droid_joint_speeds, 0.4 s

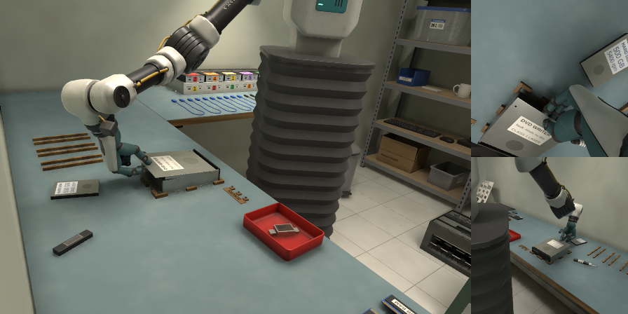R joints 21 39 52 48 -106 36, 300 -471 853, -52 73 -43, 17 -41 -90, 0, tips 14 42 122, 25 51 125, 5 53 124, -10 43 56, -21 38 53. Torso joints 456. Base. Camera 1077 -322 1226, -91 9 -40, 5 99 9

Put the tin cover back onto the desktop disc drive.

[0.12, -0.06, -0.25, -0.12, 0.08, -0.14, 1.00, 0.000, 0.000, 0.000, 0.000, 0.000, 0.000, 0.000, 0.000, 0.000, 0.000, 0.000, 0.000, 0.000, 0.000, 0.000, 0.000, 0.000, 0.000, 0.000]
